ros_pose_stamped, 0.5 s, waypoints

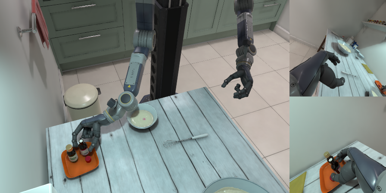R 446 -587 51, 70 -52 -48, -60 -80 0, 44, tips 15 17 124, 24 76 125, 7 76 125, -10 41 62, -22 40 56. L 438 38 134, 20 -93 -31, -98 -21 -1, 50, tips 15 -14 124, 24 -79 125, 6 -79 125, -10 -40 66, -21 -39 60. Camera 946 -524 786, -65 23 -72, 33 94 0
right_pose: {position: {x: 0.4462, y: -0.5865, z: 0.0509}, orientation: {x: 0.817, y: -0.273, z: 0.482, w: 0.161}}
right_gripper: {position: 0.0442}
right_thumb: {thumb_x: 0.0150, thumb_y: 0.0171, thumb_z: 0.1242}
right_index: {index_x: 0.0237, index_y: 0.0762, index_z: 0.1250}
right_middle: {middle_x: 0.0068, middle_y: 0.0764, middle_z: 0.1251}
right_ring: {ring_x: -0.0102, ring_y: 0.0414, ring_z: 0.0616}
right_little: {little_x: -0.0219, little_y: 0.0401, little_z: 0.0557}
left_pose: {position: {x: 0.4376, y: 0.0380, z: 0.1337}, orientation: {x: 0.628, y: -0.510, z: 0.459, w: 0.368}}
left_gripper: {position: 0.0500}
left_thumb: {thumb_x: 0.0149, thumb_y: -0.0140, thumb_z: 0.1240}
left_index: {index_x: 0.0239, index_y: -0.0791, index_z: 0.1252}
left_middle: {middle_x: 0.0065, middle_y: -0.0789, middle_z: 0.1250}
left_ring: {ring_x: -0.0102, ring_y: -0.0399, ring_z: 0.0664}
left_little: {little_x: -0.0215, little_y: -0.0389, little_z: 0.0597}

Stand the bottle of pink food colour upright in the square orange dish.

right_pose: {position: {x: 0.4231, y: -0.5694, z: 0.0698}, orientation: {x: 0.817, y: -0.273, z: 0.482, w: 0.160}}
right_gripper: {position: 0.0449}
right_thumb: {thumb_x: 0.0150, thumb_y: 0.0168, thumb_z: 0.1243}
right_index: {index_x: 0.0234, index_y: 0.0766, index_z: 0.1248}
right_middle: {middle_x: 0.0070, middle_y: 0.0772, middle_z: 0.1250}
right_ring: {ring_x: -0.0102, ring_y: 0.0402, ring_z: 0.0664}
right_little: {little_x: -0.0208, little_y: 0.0393, little_z: 0.0592}
left_gripper: {position: 0.0501}
left_index: {index_x: 0.0238, index_y: -0.0790, index_z: 0.1252}
left_middle: {middle_x: 0.0065, middle_y: -0.0788, middle_z: 0.1250}
left_ring: {ring_x: -0.0102, ring_y: -0.0398, ring_z: 0.0664}
left_little: {little_x: -0.0212, little_y: -0.0389, little_z: 0.0597}
